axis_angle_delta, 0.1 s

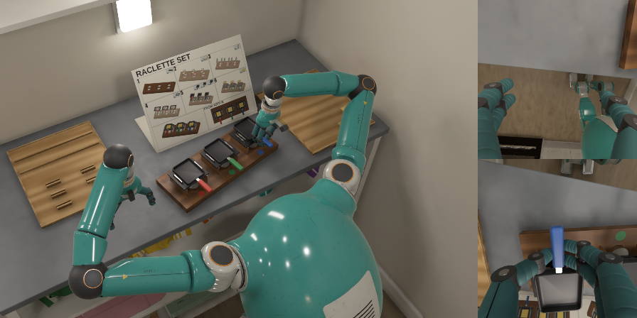R 413 -217 104, 4 4 -100, -7 100 4, 10, tips 0 -13 145, 12 14 146, -12 14 146. L 391 311 167, -2 -1 -100, -8 -100 1, 115, tips 0 67 145, 12 -66 146, -12 -65 146. Base. Camera -436 662 1431, 48 -43 -76, -63 -77 4

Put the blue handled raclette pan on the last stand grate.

right position: -0.1 -0.1 -0.5; gripper: 0.0; thumb: 0.0 2.5 -1.5; index: 0.0 -2.2 -1.0; middle: 0.0 -2.2 -1.0
left position: 0.0 0.0 0.0; gripper: 11.6; thumb: 0.0 0.0 0.0; index: 0.0 0.0 0.0; middle: 0.0 0.0 0.0
base: 0.0 0.0 0.0
